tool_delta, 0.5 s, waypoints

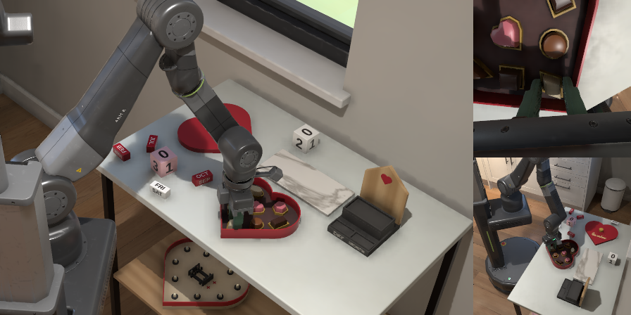R 72 1333 1309, 0 100 0, 25 0 -97, 28. Base. Camera 1360, 4 65 76, 100 -6 0

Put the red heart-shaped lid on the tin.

R501499487500500500498 B500500500
